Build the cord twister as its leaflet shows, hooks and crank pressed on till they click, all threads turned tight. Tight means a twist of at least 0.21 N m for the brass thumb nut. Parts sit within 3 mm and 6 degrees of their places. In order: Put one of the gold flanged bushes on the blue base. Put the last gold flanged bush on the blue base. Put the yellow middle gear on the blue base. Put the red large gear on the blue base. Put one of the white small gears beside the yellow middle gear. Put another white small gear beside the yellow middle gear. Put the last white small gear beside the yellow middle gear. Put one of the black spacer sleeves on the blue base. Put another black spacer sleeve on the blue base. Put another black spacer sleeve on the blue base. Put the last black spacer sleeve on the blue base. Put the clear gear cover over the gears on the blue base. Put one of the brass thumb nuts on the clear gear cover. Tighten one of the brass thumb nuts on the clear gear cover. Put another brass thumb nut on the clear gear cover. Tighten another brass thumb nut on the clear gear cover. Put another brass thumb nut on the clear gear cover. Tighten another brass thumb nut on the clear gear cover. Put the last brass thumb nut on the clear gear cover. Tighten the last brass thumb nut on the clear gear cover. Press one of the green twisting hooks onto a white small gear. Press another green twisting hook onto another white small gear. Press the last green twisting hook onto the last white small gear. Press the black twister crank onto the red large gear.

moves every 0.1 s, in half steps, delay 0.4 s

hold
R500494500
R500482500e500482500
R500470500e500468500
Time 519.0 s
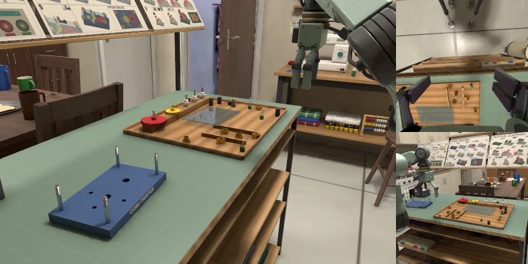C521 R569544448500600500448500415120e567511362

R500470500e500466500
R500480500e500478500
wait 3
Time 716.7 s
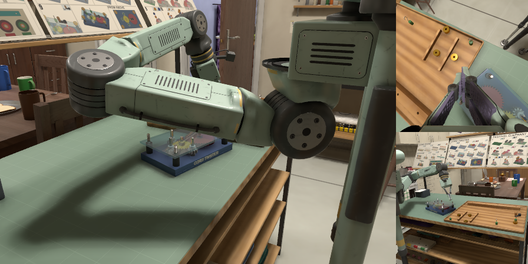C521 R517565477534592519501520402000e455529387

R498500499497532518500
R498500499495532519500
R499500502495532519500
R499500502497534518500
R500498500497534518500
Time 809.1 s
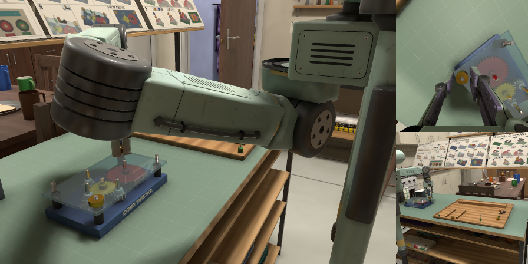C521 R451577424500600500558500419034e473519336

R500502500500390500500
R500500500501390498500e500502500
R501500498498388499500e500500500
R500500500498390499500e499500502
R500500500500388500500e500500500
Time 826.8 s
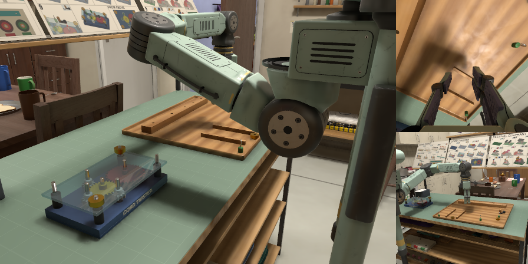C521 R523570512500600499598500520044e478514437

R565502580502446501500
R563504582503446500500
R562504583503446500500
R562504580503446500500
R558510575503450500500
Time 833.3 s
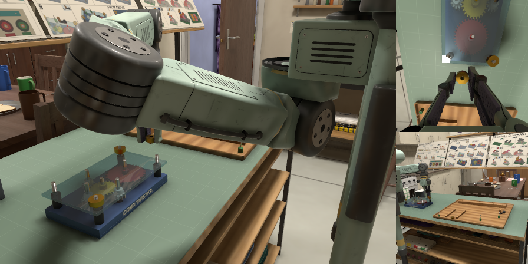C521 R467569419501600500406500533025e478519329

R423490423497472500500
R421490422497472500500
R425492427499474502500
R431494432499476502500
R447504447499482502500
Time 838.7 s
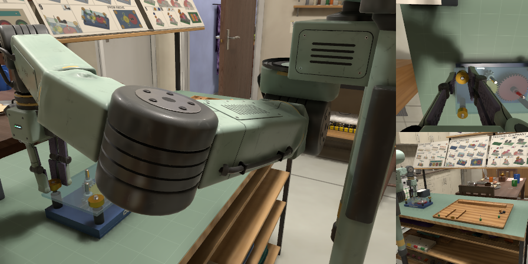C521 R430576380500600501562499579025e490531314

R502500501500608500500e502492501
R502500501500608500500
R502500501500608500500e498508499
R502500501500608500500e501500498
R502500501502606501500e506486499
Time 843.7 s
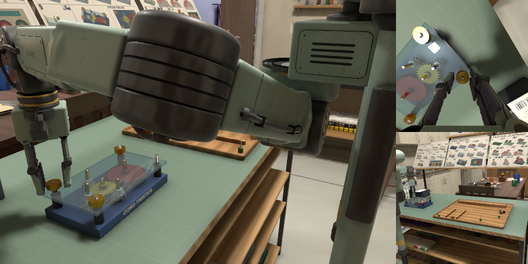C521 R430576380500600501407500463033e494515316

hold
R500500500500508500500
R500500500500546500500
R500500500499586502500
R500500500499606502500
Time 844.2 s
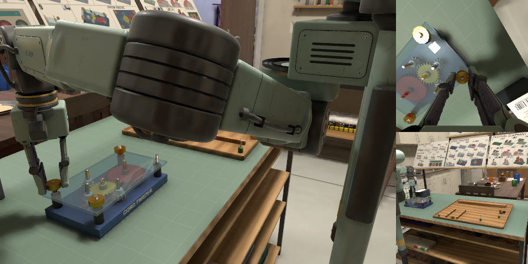C521 R430576380500600501407500463026e494515316

R500500500500612500500
R500500500502610501500
R500500500502612501500e490540493
R500500500502612501500
R500500500500612500500
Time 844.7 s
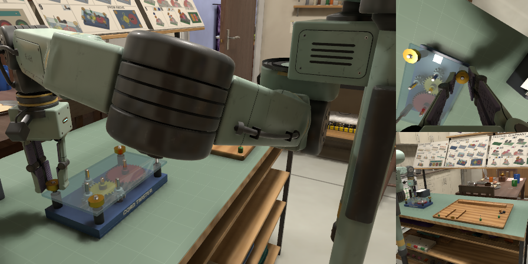C521 R430576380500600500403500524026e492521315

R500500500500612500500
R500500500502612501500
R499500502502612501500e500502500
R499500502500612500500
R499500502500610500500
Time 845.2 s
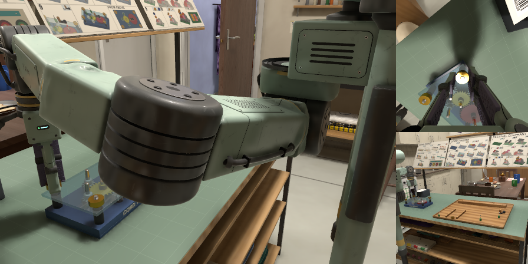C521 R430576380500600500470500595026e490529314

R500500500502608501500e500500500
R500500500502610501500e506484499
R500500500500610503500
R500500503499612502500
R500500503499612502500e499498502
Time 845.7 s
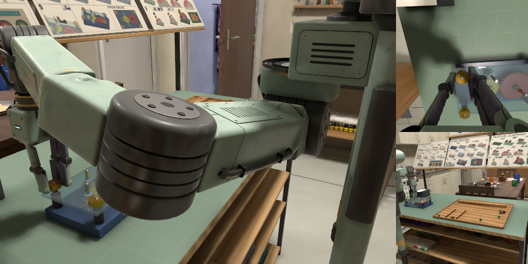C521 R430576380500600501567499575026e490531314

R502500501500610500500e503492500
R502500501500610500500
R502500501500610500500e500500500
R502500501500610500500e506486499
R502500501500610500500
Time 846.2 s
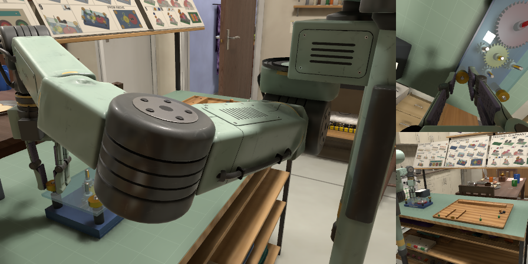C521 R430576380500600500598500483026e490530314

R502500501500612500500e498510499
R502500501502612501500e504494498
R503500500502612501500
R501500498500612500500
R500500500500602500510
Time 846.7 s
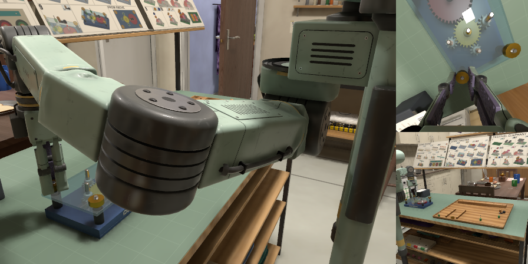C521 R430576380500600500537500407026e489531314

R500500500500564500508
hold
R500500500500504500500
hold
hold
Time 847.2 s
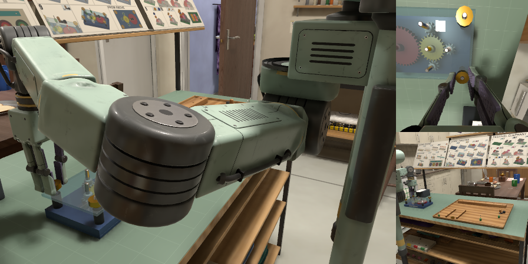C521 R430576380500600501445501417026e489534314

hold
hold
R500500500500492500500
R500500500500454500500
R500500500500414500500
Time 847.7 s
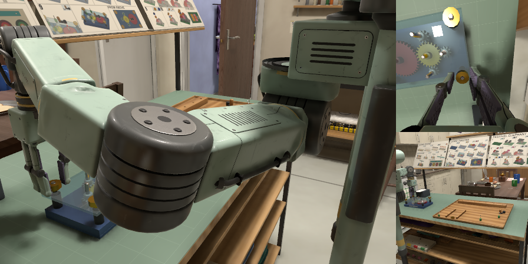C521 R430576381500600501441501420034e489534314

R500500500500394500500
R500500500500390500500e509468502
R500500500501390498500
R500500500501390498500
R500500500501386498500
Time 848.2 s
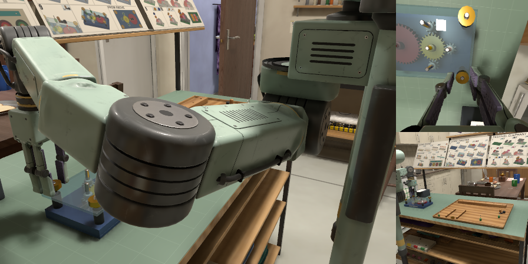C521 R430576380500600501480501402034e490530314

R498500499498386499500
R498498499500388500500
R500498500500390500500
R501500498501390498500e505484504
R500500500501390498500e503496500
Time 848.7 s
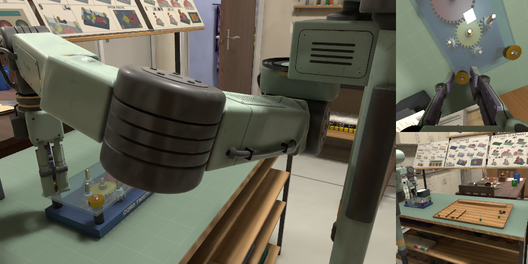C521 R430577380500600501573501432034e492522315

R498500499500390500500
R500500500500388500500e501500498
R500500500500388500500
R500502500501388498500e500506497
R501500498500388500500e500508497
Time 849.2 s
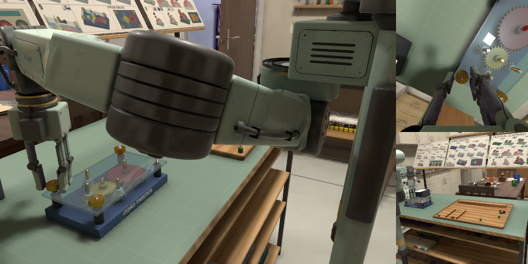C521 R430576380500600501596500527034e493517316

R500500500500388500500e501502498
R500500500498390499500e497504500
R500500500501388498500
R501500498501388498500e503498500
R501498498500390500500e501502498
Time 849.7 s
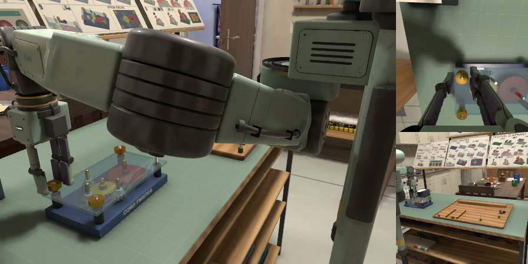C521 R430577380500600501526499597034e494518315

R502500501500388500500e500500500
R502500501501386498500e497504500
R502500501501388498500
R500500500498390499500e499498502
R500500500498390499500e497504500
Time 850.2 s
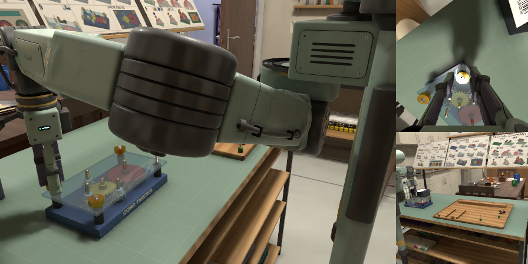C521 R430576380499600501431499573034e494517315

R499500502501398498500
R500500500501432498500
R500500500500476500500
R500500500
hold
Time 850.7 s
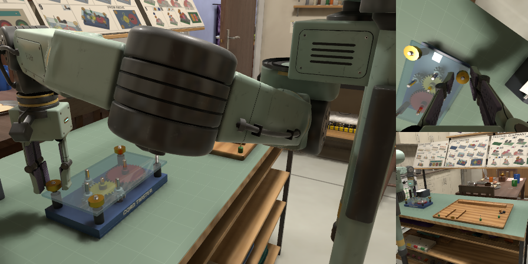C521 R430576380500600501405500470034e494516316

R500500500500500500488
R500500500
hold
hold
R502500501500508500500
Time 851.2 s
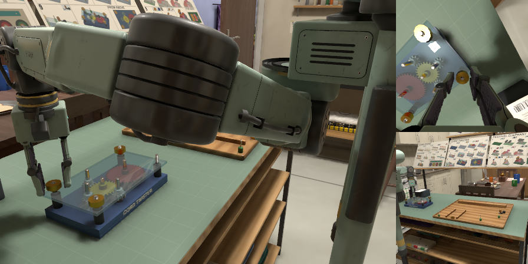C521 R430576380500600501408500460033e494515316

R502500501500546500500
R502500501500588500500
R503500500500608500500
R503500500500614500500e489542491
R501500498500612500500
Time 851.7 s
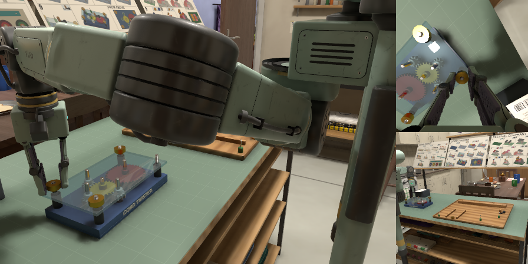C521 R430576380500600500404500472025e494516316

R501500498500612500500
R501500498500610500500
R501500498500614500500
R501500498500612500500
R501500498500612500500
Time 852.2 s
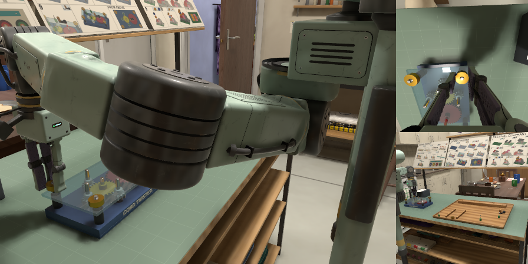C521 R430577380500600500425500566025e491525314

R501500498500612500500e501502498
R501500498500612500500
R501500498500614500500
R500500500500612500500e503492500
R500500500500614500500
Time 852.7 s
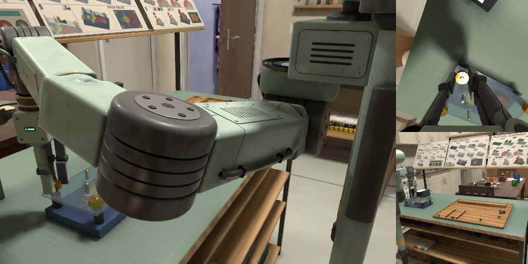C521 R430577380500600501528499596025e490530314

R500500500500610500500e497506500
R500500500499612502500e498508499
R500500500500610503500e506488499
R500500500500610500500
R500500500500612500500
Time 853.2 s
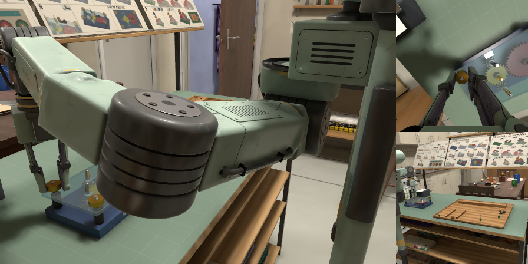C521 R430577380500600501597500524025e489531314

R500500500500614500500e504492498
R500500500502610501500
R500500500500610503500
R500500500499612502500e500500500
R500500500500612500500e506484499
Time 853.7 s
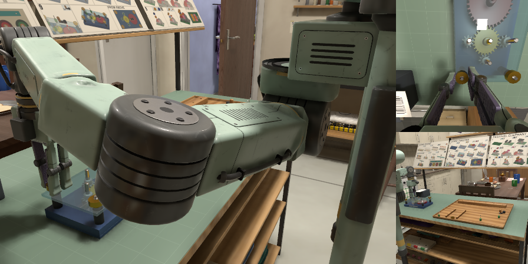C521 R430577380500600501578500437025e490530314

R500500500500612500500
R502500501499610502500
R502500501502606501510
R502500501500566500508
R502500501500526500500
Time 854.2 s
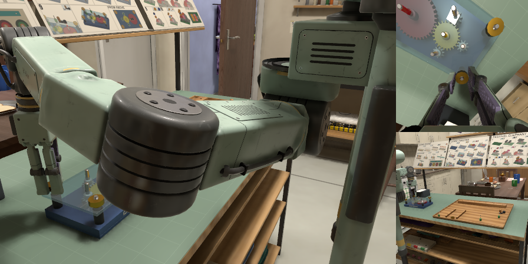C521 R430577380500600501488501401025e490530314

R500500500
R498500499500492500500
R498500499500454500500
R500500500500414500500
R500500500500394500500
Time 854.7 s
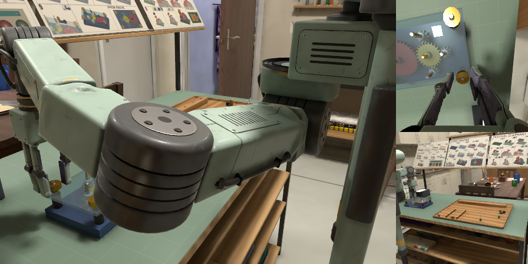C521 R430577381500600501441501419036e489534314

R500500500501390498500
R500500500501386498500
R500500500500388500500
R500500500500388500500
R500498500501388498500e509466505
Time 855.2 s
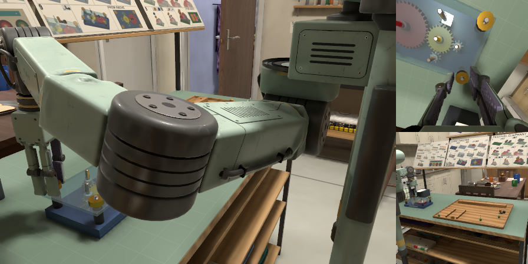C521 R430577380500600501510501401034e490529314

R498500499501390498500
R500500500500388500500
R500500500500388500500
R500498500501388498500e502494501
R500500497501388498500
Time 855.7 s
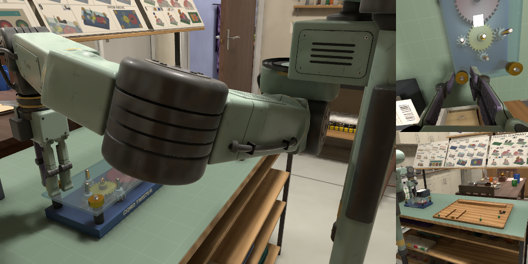C521 R430577380500600501591500458034e492521315

R498500499500390500500e500502500
R500500500500390500500e498506499
R502500501500388500500e500500500
R501500498498390499500e498504499
R500500500501390498500
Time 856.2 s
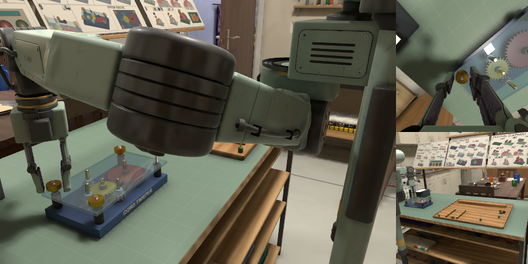C521 R430577380500600501583500556034e494517316

R500500500501388498500e500500500
R501500498500386500500e500500500
R500500500500390500500e502496501
R500500500500390500500e497506500
R500500500501388498500
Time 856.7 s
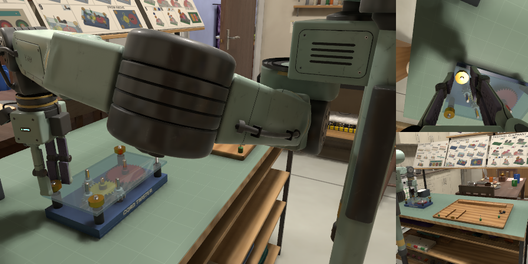C521 R430577380500600501495499600034e494518315

R502500501501388498500e499498502
R500500500500388497500e499498502
R500500503500390500500
R500500500500386500500e507472508
R502498501500394500500
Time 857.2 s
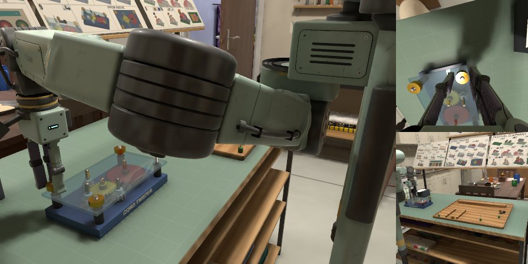C521 R430577380500600501412499547034e494517315

R500500500501434498500
hold
hold
hold
R500500500500500500488
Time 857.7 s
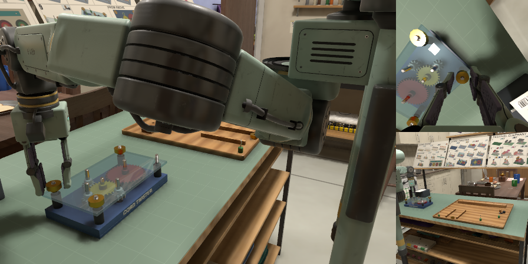C521 R430577380500600501408500461034e495512317

hold
hold
hold
hold
hold
R500500500500524500500
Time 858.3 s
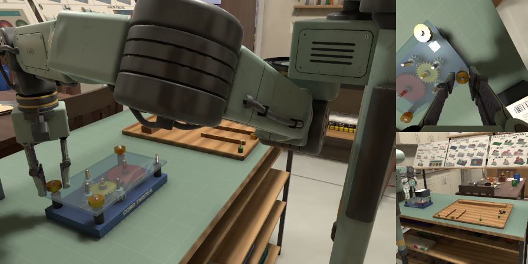C521 R430577380500600501409500459026e495512317

R500500500500568500500
R500500500499600502500
R500500500499610502500
R500500500502610501500e489542491
R500500500502612501500
R502500501502612501500
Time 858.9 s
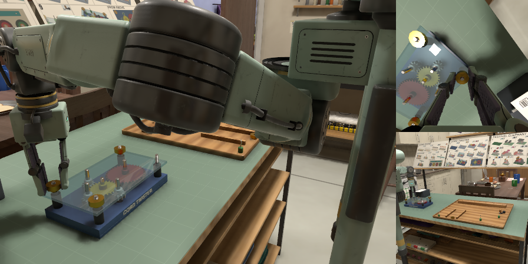C521 R430577380500600501400500491025e494516316

R502500501500612500500
R502500501500612500500
R502500501500612500500
R502500501502610501500
R502500501502612501500
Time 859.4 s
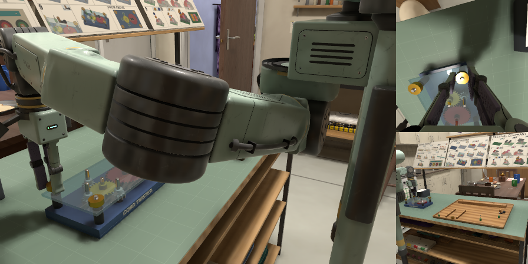C521 R430577380500600501440499580025e491525314

R502500501500612500500e498508499
R502500501500612500500e499498502
R501500498500612500500
R501500498500612500500
R500500500500608500500e503490500
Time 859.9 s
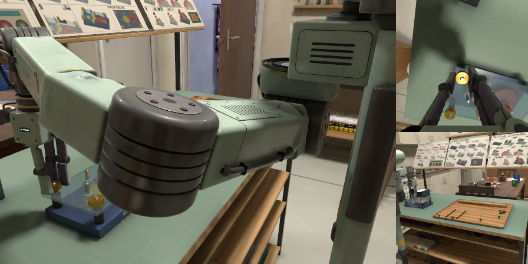C521 R430577380499600501537499593025e490531314

R500500500499610502500
R501500498499612502500
R501500498500610500500e503494500
R501500498500610500500e504486501
R500500500499610502500
